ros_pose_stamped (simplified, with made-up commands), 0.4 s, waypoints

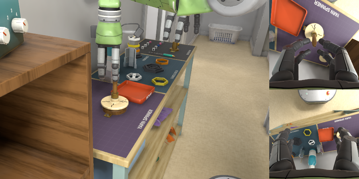R 386 -45 216, 0 0 -100, 0 100 0, 126, tips 18 -74 147, 18 74 147, -18 74 147, -18 -74 147. L 499 176 114, 0 0 -100, -58 82 0, 22, tips 18 20 146, 18 -18 146, -18 -17 146, -18 17 146. Camera 83 694 386, 48 -76 -43, -83 -55 5
right_pose: {position: {x: 0.3859, y: -0.0448, z: 0.2156}, orientation: {x: 0.000, y: -1.000, z: 0.000, w: 0.000}}
right_gripper: {position: 0.1261}
right_thumb: {thumb_x: 0.0184, thumb_y: -0.0738, thumb_z: 0.1467}
right_index: {index_x: 0.0184, index_y: 0.0736, index_z: 0.1467}
right_middle: {middle_x: -0.0184, middle_y: 0.0736, middle_z: 0.1467}
right_ring: {ring_x: -0.0184, ring_y: -0.0736, ring_z: 0.1467}
left_pose: {position: {x: 0.4991, y: 0.1763, z: 0.1142}, orientation: {x: 0.302, y: -0.953, z: -0.001, w: 0.002}}
left_gripper: {position: 0.0218}
left_thumb: {thumb_x: 0.0183, thumb_y: 0.0195, thumb_z: 0.1464}
left_index: {index_x: 0.0184, index_y: -0.0183, index_z: 0.1462}
left_middle: {middle_x: -0.0184, middle_y: -0.0167, middle_z: 0.1464}
left_ring: {ring_x: -0.0184, ring_y: 0.0168, ring_z: 0.1462}

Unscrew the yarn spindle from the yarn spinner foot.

right_pose: {position: {x: 0.3862, y: -0.0446, z: 0.2155}, orientation: {x: 0.000, y: -1.000, z: 0.000, w: 0.000}}
left_pose: {position: {x: 0.5007, y: 0.1597, z: 0.1141}, orientation: {x: -0.186, y: -0.983, z: 0.000, w: 0.002}}
left_gripper: {position: 0.0204}
left_thumb: {thumb_x: 0.0183, thumb_y: 0.0177, thumb_z: 0.1471}
left_index: {index_x: 0.0184, index_y: -0.0181, index_z: 0.1469}
left_middle: {middle_x: -0.0184, middle_y: -0.0181, middle_z: 0.1466}
left_ring: {ring_x: -0.0184, ring_y: 0.0182, ring_z: 0.1462}
